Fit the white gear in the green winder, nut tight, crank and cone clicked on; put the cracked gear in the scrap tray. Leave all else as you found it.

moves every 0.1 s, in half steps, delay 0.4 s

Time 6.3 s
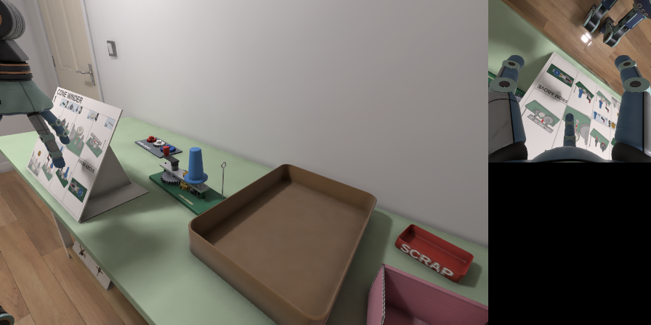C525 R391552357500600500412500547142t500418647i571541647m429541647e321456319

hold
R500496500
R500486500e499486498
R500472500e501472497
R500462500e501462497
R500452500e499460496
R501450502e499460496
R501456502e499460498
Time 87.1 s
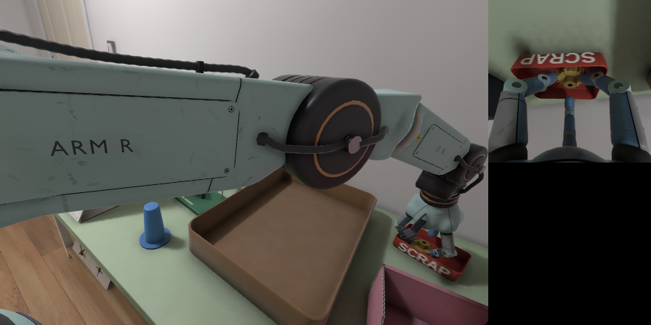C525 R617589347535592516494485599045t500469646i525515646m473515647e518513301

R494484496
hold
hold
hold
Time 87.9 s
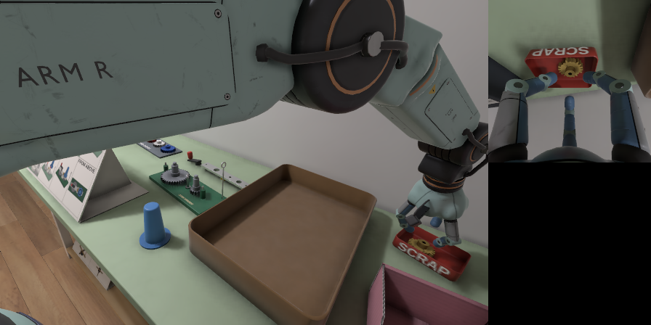C525 R614580345536592516494485599046t500469647i528516647m473515647e516495301

R419492562497502509500t500494504i508504505m492505505
R415496563495504510500m491505505
R415496563495504510500
R417498563497502509500t500496501
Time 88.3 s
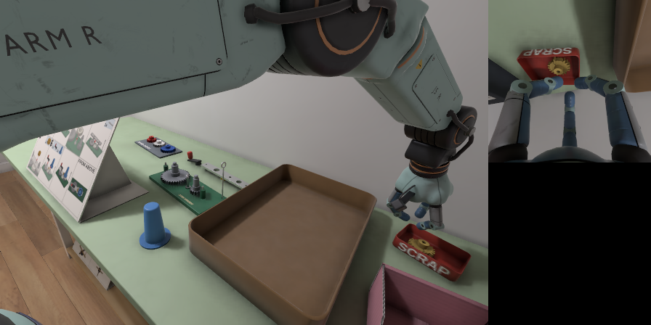C525 R605575351533593515495486599020t500479643i515509642m486509642e513488304

R417498563497502509500
R419498560495502510500
R417498561495502510500
R417496563497502509500
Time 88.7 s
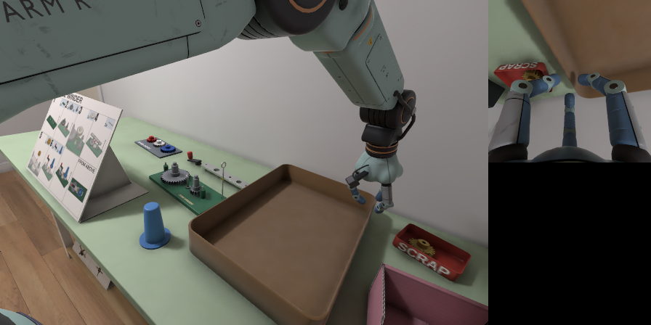C525 R587574365527596511499488599033t500475647i522512647m479512646e505480312

R417498563497502511500
R419500562497502511500
R419498562497502509500
R417498563497502509500
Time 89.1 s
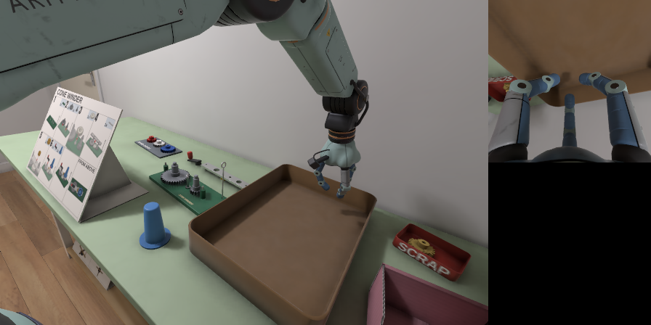C525 R568573378521598508501492600035t500474647i523512647m478513646e498477319

R417498563497502509500
R417498563497502509500
R419498562497502509500
R417500563497502511500
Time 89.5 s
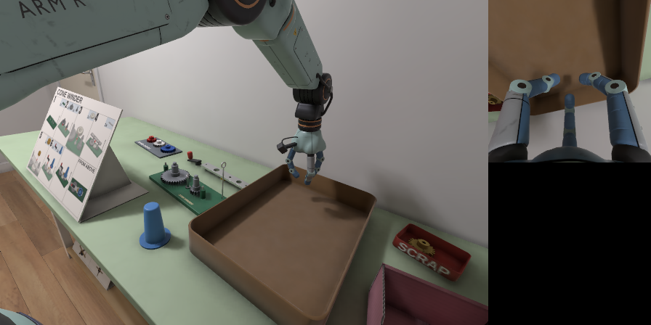C525 R549573392514599505503494600035t500474647i523512647m478513646e490477327

R419502560497500511500
R422508557497500509500
R444518541498502507500
R466526526
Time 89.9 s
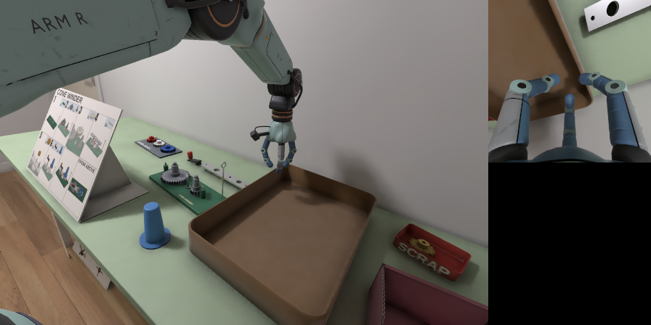C525 R533573404508600503505497600035t500474647i523512647m478513646e483481334

R485520513501500502500
R496510506
hold
hold
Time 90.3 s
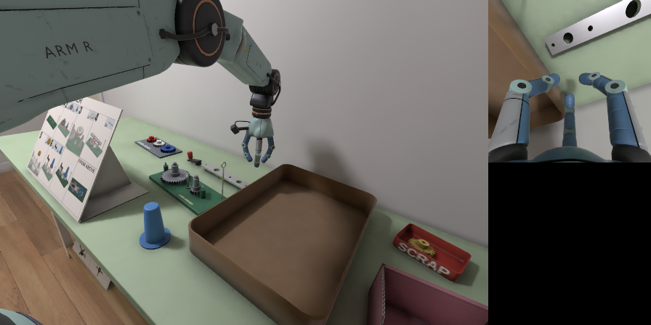C525 R516575416501600500506500600035t500474647i523513647m478513646e477489341

hold
hold
hold
B500502500
B500505501
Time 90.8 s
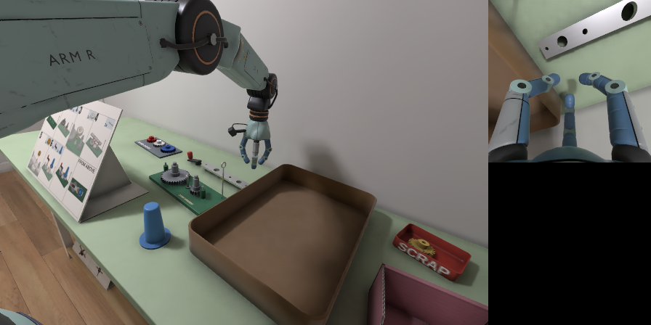C525 R514577417500600500506500600035t500474647i523513647m478513646e476492343

B500508502
R498500501 B501512503
B501515504
B501518505
B501521505
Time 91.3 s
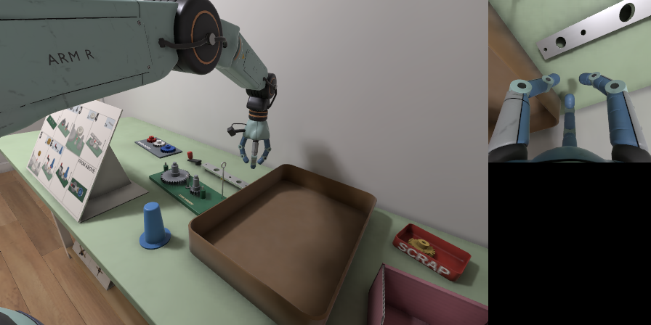C525 R513577418500600500506500600035t500474647i523513647m478513646e475492343

B501524506
B501526506
B501529507
B501531508
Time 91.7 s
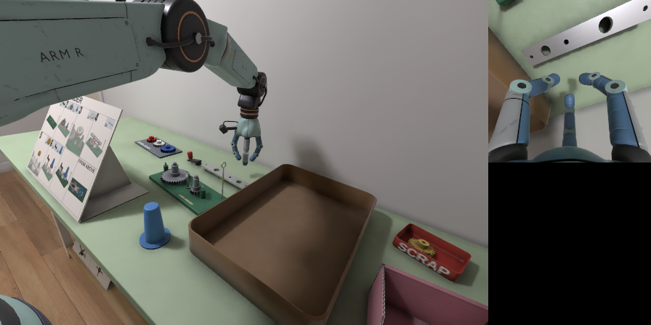C525 R506577424500600500504500600035t500474647i523513647m478513646e470492348

B501533508
B501535509
B502536509
B502536509
